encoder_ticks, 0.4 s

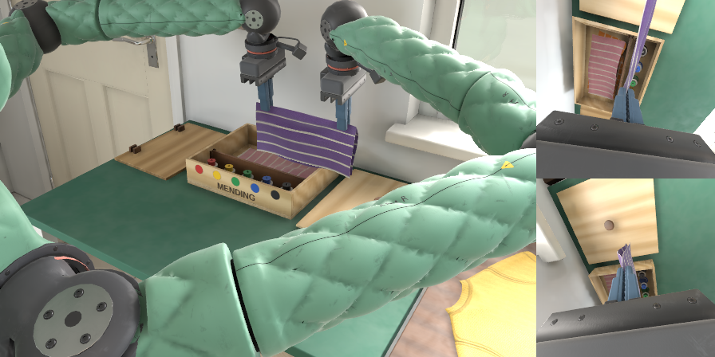R joints 110 44 -95 105 -82 92 -30, 775 -190 240, 15 0 -99, -99 0 -15, 2. L joints 106 29 -90 99 97 -92 -19, 777 2 240, 14 0 -99, -99 0 -14, 2. Torso joints 490. Base. Camera -141 -595 671, 73 47 -50, 54 -84 0
3295,2551,973,3239,1115,3090,1710,2,3254,2375,1024,3176,3153,1001,1829,2,490,0,0,2048

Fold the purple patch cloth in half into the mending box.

3287,2489,968,3166,1095,3065,1700,2,3250,2396,1015,3131,3125,1011,1761,2,489,0,0,2048
